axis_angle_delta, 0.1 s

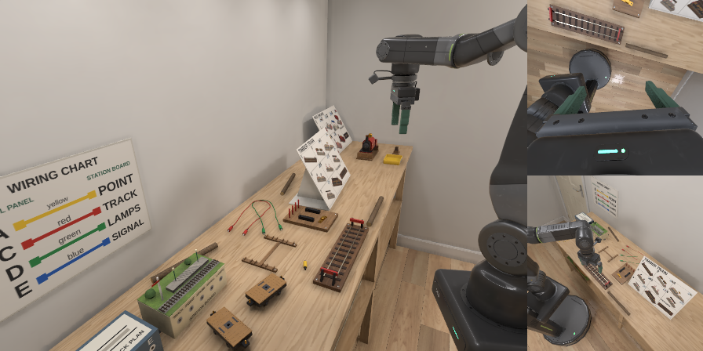R 255 -357 415, 0 0 -100, 0 -100 0, 110. Base. Camera 481 645 651, 20 -90 -38, -98 -19 -6

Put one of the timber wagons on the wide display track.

position: -0.2 -0.2 0.0; rotation: 0.66 -0.75 0.01 0.1
base: 0.6 0.8 -1.0
